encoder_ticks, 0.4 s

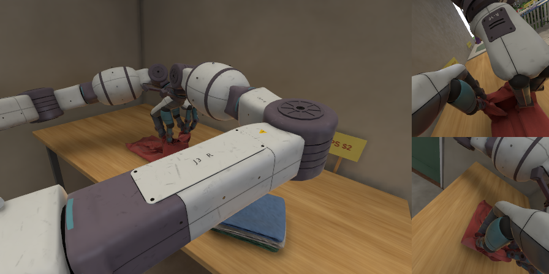R joints 138 34 -95 97 107 -67 -17, 733 -2 933, -4 -21 -98, 19 96 -21, 0, tips 18 46 153, 26 64 154, 6 66 154. L joints 116 28 -66 74 111 -71 -43, 853 -16 932, -5 -22 -98, -9 97 -21, 0, tips 21 -46 153, 33 -64 156, 6 -65 154. Torso joints 275. Base. Camera 126 -459 1321, 81 38 -44, 47 -88 9
3621,2433,967,3153,3265,1289,1853,0,18,46,153,26,64,154,6,66,154,3366,2367,1295,2890,3314,1245,1555,0,21,-46,153,33,-64,156,6,-65,154,275,0,0,2048

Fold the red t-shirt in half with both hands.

3641,2334,954,3093,3255,1255,1893,0,25,75,141,29,47,147,6,58,150,3340,2409,1339,2871,3364,1218,1495,0,25,-76,142,28,-42,146,7,-56,150,275,0,0,2048
